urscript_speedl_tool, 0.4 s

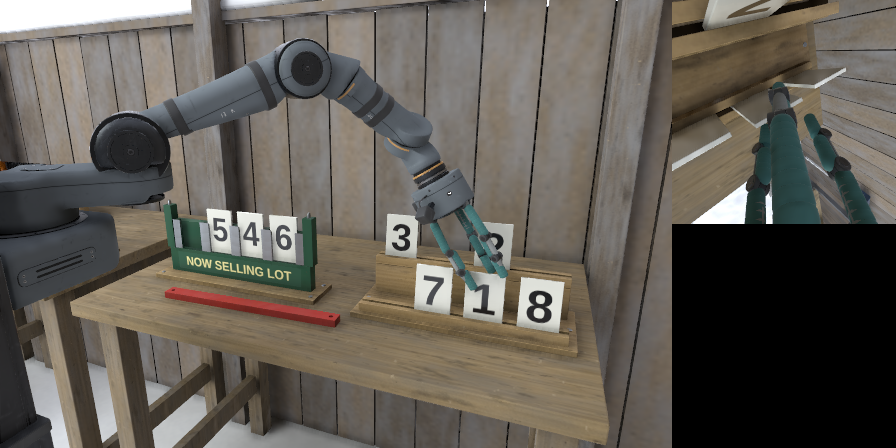R 274 337 824, 48 85 -22, 88 -46 16, 54. Base. Camera 462, -1 27 96, 100 2 0

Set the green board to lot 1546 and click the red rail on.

speedl(in_tool([0.006, -0.026, 0.039, 0.00, 0.00, 0.00]), a=5)
rq_move(235)
set_base([0.000, 0.000, 0.000])
